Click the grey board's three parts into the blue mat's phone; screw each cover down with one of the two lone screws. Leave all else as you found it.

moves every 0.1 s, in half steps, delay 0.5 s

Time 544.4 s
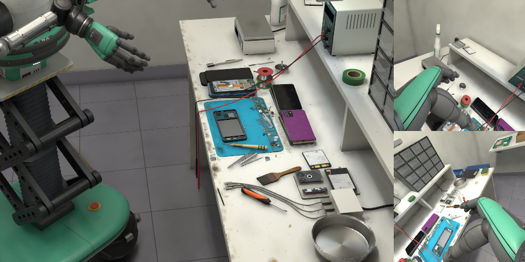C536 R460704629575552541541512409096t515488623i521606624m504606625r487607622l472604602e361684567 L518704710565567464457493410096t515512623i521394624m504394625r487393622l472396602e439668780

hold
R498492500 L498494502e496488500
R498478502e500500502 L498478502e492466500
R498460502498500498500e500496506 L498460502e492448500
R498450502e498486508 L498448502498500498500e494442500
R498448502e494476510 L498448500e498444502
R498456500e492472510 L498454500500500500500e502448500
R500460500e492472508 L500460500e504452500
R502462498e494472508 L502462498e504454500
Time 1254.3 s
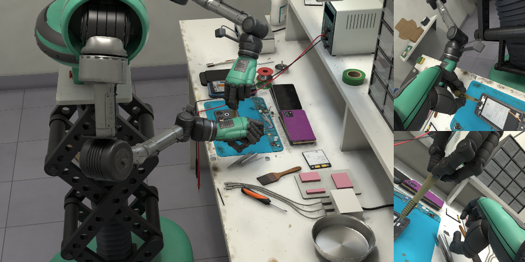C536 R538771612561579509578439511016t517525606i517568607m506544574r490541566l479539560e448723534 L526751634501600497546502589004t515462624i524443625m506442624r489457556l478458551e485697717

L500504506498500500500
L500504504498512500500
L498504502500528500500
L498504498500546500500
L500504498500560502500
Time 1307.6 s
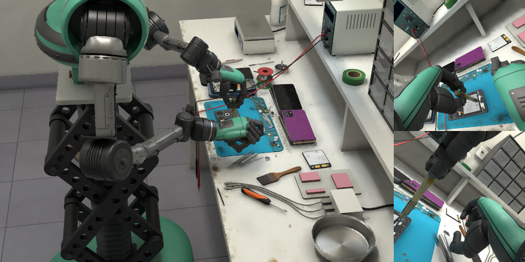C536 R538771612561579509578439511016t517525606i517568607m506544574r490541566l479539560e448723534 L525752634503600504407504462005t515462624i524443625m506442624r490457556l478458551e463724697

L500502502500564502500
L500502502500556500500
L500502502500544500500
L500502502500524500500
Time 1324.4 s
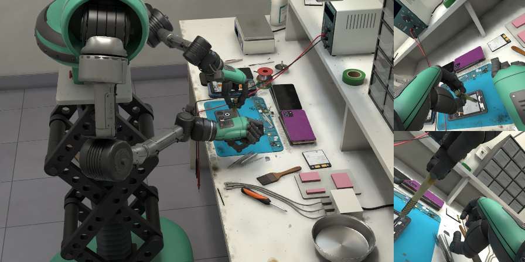C536 R538771612561579509578439511016t517525606i517568607m506544574r490541566l479539560e448723534 L526752633501600504408502462005t514462624i523443625m506442624r490457556l478458551e466723698

hold
hold
L500500498
L500500496
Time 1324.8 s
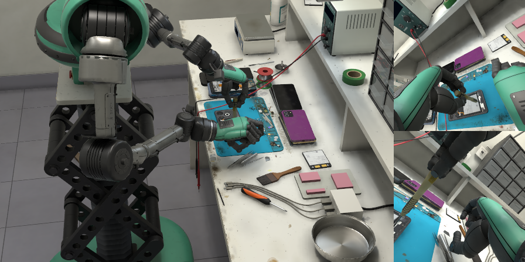C536 R538771612561579509578439511016t517525606i517568607m506544574r490541566l479539560e448723534 L526751633501600504408502462005t514462624i523443625m506442624r490457556l478458551e466723698

hold
hold
L500502500
hold
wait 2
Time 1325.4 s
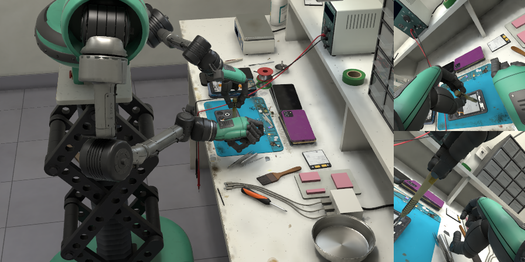C536 R538771612561579509578439511016t517525606i517568607m506544574r490541566l479539560e448723534 L525751633501600504408502462005t514462624i523443625m506442624r490457556l478458551e466723697

hold
L500502500
hold
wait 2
L502500502500500504500
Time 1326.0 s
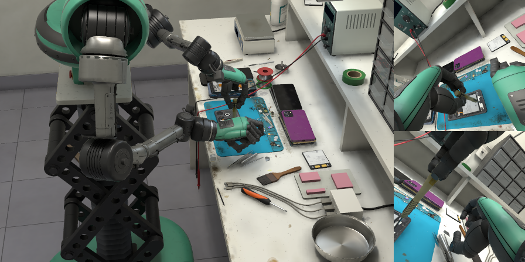C536 R538771612561579509578439511016t517525606i517568607m506544574r490541566l479539560e448723534 L525752633501600504408502462005t514462624i523443625m506442624r490457556l478458551e466723697

L506502506498500510500t500490497m500504499
L508502506496508510500
L504502502498522506500
L500502500500538502500
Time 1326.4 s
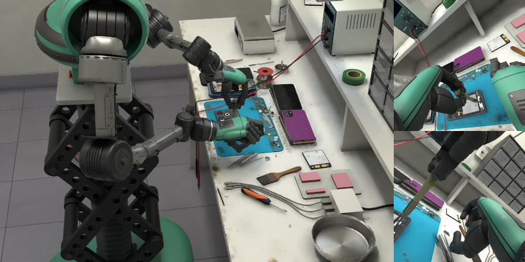C536 R538771612561579509578439511016t517525606i517568607m506544574r490541566l479539560e448723534 L525752633501600504408502462005t514462624i523443625m506442624r490457556l478458551e466723697

L498502498500554500500
L496502498500562500500t501491497i499505498m500503499
L496502498500566500500
L496502498500560500500i499504499
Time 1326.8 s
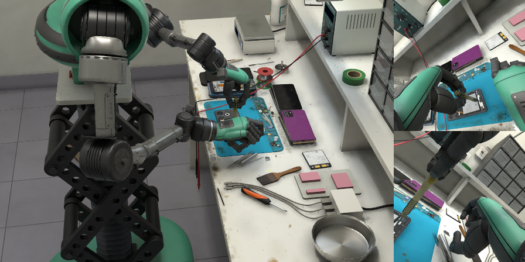C536 R538771612561579509578439511016t517525606i517568607m506544574r490541566l479539560e448723534 L526752633496600502405497469005t514462624i523443625m506442625r490457556l478458551e466722699

L496502500500548500500
L498502500500532502500
hold
L498502500500504500500
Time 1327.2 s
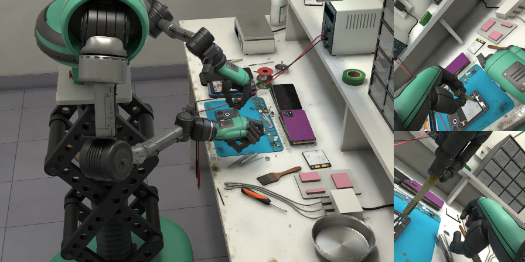C536 R538771612561579509578439511016t517525606i517568607m506544574r490541566l479539560e448723534 L526752633497600505401497511005t514462624i523443625m506442625r490457556l478458551e466718710

L498502500t501492498i499505498
Lt501493498
L498502500498500498500
L494502502496500494500i499504499
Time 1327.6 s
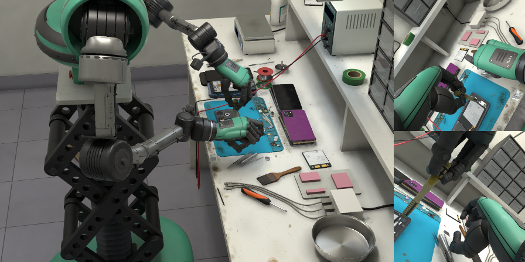C536 R538771612561579509578439511016t517525606i517568607m506544574r490541566l479539560e448723534 L526752633498600505406496535005t514462624i523443625m506442625r490457556l478458551e466714715

L492502502496508494500
L494502502498524496500
L496504502500542498500
L498504502502558500500t501493498m500502499
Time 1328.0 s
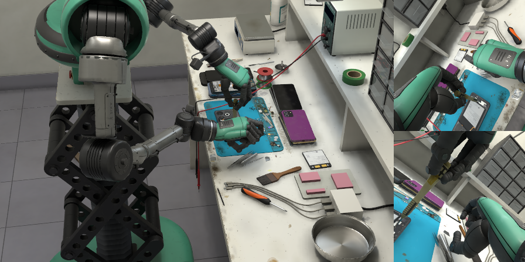C536 R538771612561579509578439511016t517525606i517568607m506544574r490541566l479539560e448723534 L526752633499600505406497535005t514463624i523443625m506442625r490457556l478458551e466714716

L498504504502566502500
L498504504500568500500t501494498
L498504504500570500500
L498502504500570500500t501493498
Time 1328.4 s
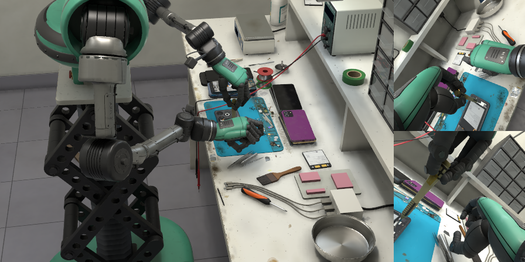C536 R538771612561579509578439511016t517525606i517568607m506544574r490541566l479539560e448723534 L525752633503600503413501550005t514463624i523443625m506442625r490457556l478458551e464711720

L500502504500562502500t501492498m500503499
L500502502500550502500t502491497i499505498
L500502500498534500500
hold
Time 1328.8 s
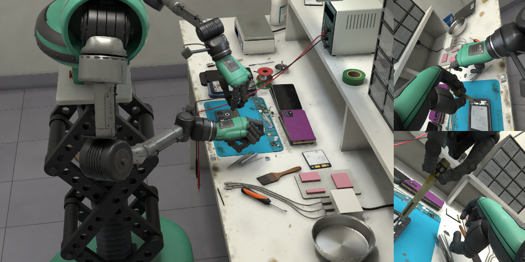C536 R538771612561579509578439511016t517525606i517568607m506544574r490541566l479539560e448723534 L524752633505600502448501585005t514463624i523443625m506442625r490457556l478458551e468703727

L500502502500504500500
Lt501490497i499506498m500504498
L500502500m500505498
Lt501489497
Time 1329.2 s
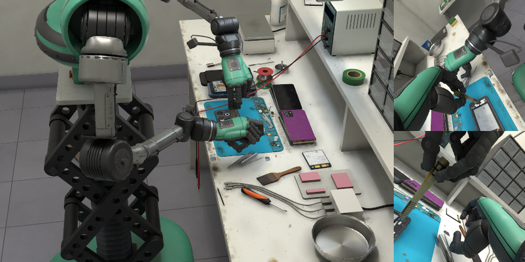C536 R538771612561579509578439511016t517525606i517568607m506544574r490541566l479539560e448723534 L524752634505600500482501598005t514462624i524443625m506442625r490457556l478458551e473699727

hold
hold
Lt502490497m500504499
Lt502492497i499505498
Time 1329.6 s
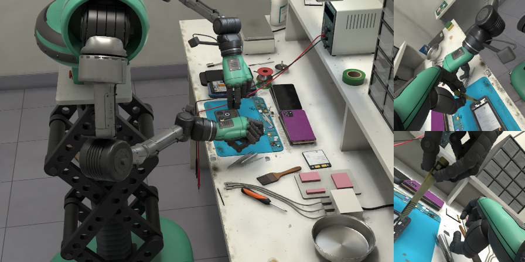C536 R538771612561579509578439511016t517525606i517568607m506544574r490541566l479539560e448723534 L524752634505600500484501599005t514462624i524443625m506442624r490457556l478458551e473698727

Lm500503499
L504504502500500502500t501493498
L504504502498506504500
L502504502500518502500t501491497m500504498
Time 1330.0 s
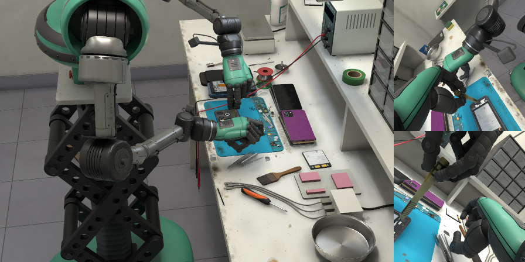C536 R538771612561579509578439511016t517525606i517568607m506544574r490541566l479539560e448723534 L524752634505600500484501599005t514462624i524443625m506442625r490457556l478458551e473698727

L502504502502534500500t501490497
L500504502502548500500
L500504502500556500500m500504499
L500504502502558500500
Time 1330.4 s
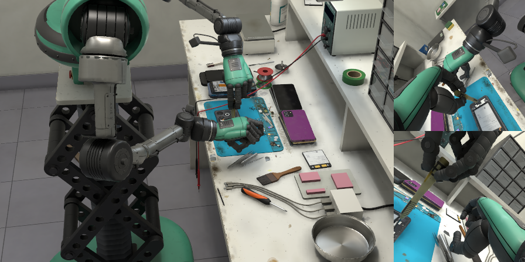C536 R538771612561579509578439511016t517525606i517568607m506544574r490541566l479539560e448723534 L525752634504600499485502599005t515463624i524443625m506442625r490457556l478458551e473698727

L500504502502560500500
L500504502502560502500
L502504502502560502500
L502504500502560500500
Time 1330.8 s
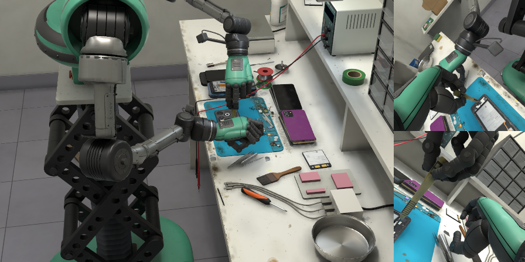C536 R538771612561579509578439511016t517525606i517568607m506544574r490541566l479539560e448723534 L525752634504600498517501599005t514462624i524443625m506442624r490457556l478458551e478698724

L500504500502556500500
L500504502502546500500
L500504502502530500500
L500504500500514500500
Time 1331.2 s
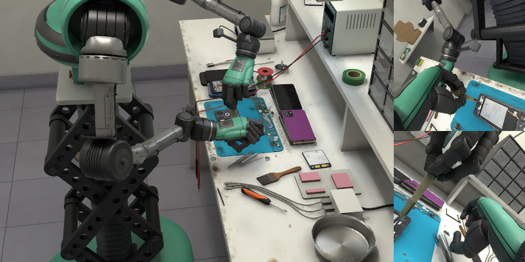C536 R538771612561579509578439511016t517525606i517568607m506544574r490541566l479539560e448723534 L525752635503600497557500582005t514462624i524443625m506442625r490457556l478458551e486697716

L500504500
Lt502491497
hold
L500504500502500500500
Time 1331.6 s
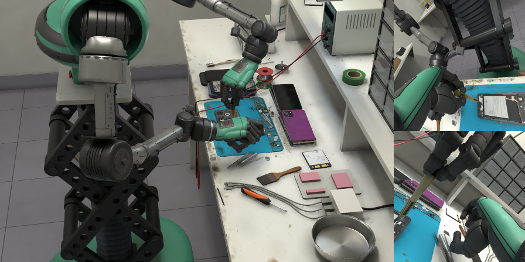C536 R538771612561579509578439511016t517525606i517568607m506544574r490541566l479539560e448723534 L525752635503600497580500560005t514462624i524443625m506442625r490457556l478458551e491696709

hold
hold
L500504502
hold
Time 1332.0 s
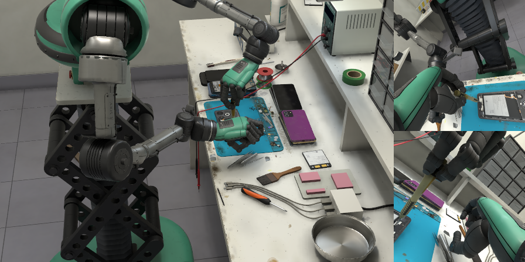C536 R538771612561579509578439511016t517525606i517568607m506544574r490541566l479539560e448723534 L525752635503600496581500558005t515462624i524443625m506442625r490457556l478458551e491696709

hold
hold
hold
L502504502500500502500
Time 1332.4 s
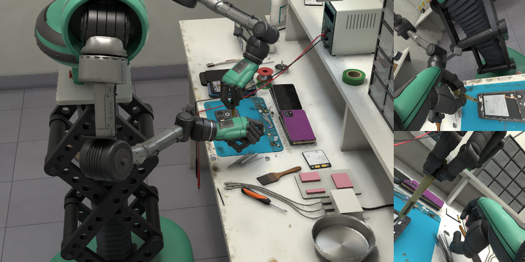C536 R538771612561579509578439511016t517525606i517568607m506544574r490541566l479539560e448723534 L525752635503600497581500558005t515462624i524443625m506442625r490457556l478458551e492696708

L502504504498504504500
L502504504500514502500
L502504502500530500500
L502504502500546500500
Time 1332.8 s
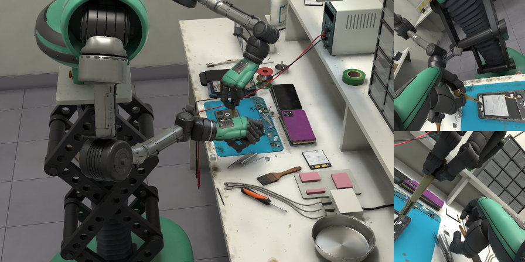C536 R538771612561579509578439511016t517525606i517568607m506544574r490541566l479539560e448723534 L525752635503600497581500558005t515462624i524443625m506442625r490457556l478458551e492696709

L502504502500556500500
L502504500500560500500
L504504500502562500500
L504504500502562500500
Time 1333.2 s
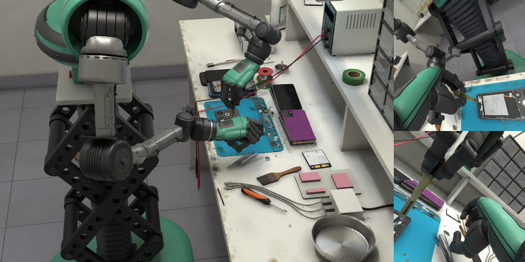C536 R538771612561579509578439511016t517525606i517568607m506544574r490541566l479539560e448723534 L526752635501600496587501549005t515462624i524443625m506442625r490457556l478458551e493695706

L504504500500562500500
L502504500500562502500
L502502500502558500500
L502502498502550500500
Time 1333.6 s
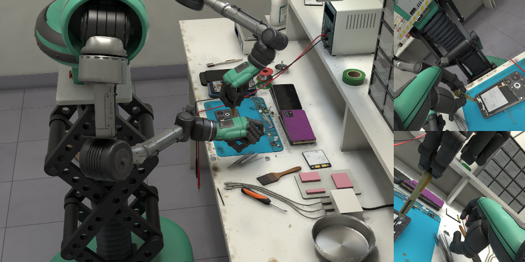C536 R538771612561579509578439511016t517525606i517568607m506544574r490541566l479539560e448723534 L526752635499600495600502508005t515462624i524443625m506442625r490457556l478458551e498693697

L502502498500538500500
L500502500500520500500
hold
hold
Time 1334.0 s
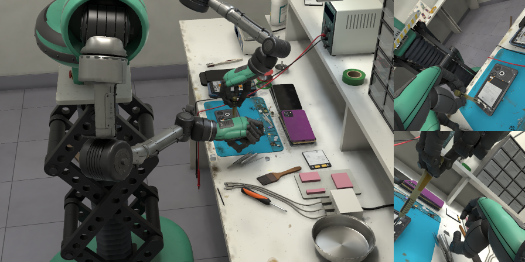C536 R538771612561579509578439511016t517525606i517568607m506544574r490541566l479539560e448723534 L527752635496600496594502465005t515462624i524443625m506442625r490457556l478458551e502690689

L500500500
L500498500
L500496500500496500500e506488502
L500496500502478500500e508480508
